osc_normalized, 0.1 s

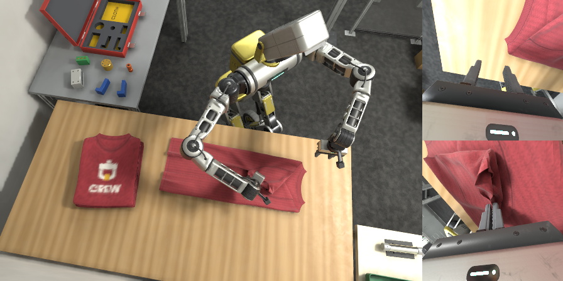R 398 -294 825, -17 47 -86, 30 -81 -50, 3. L 492 0 913, 0 0 -100, -70 -71 0, 49. Base. Camera 517 -652 2104, -29 22 -93, 58 82 1

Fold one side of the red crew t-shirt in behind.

[0.009, -0.021, -0.005, 0.070, 0.027, 0.001, 0.92, 0.000, 0.000, 0.000, 0.000, 0.000, 0.000, 0.12, 0.000, 0.000, 0.000]
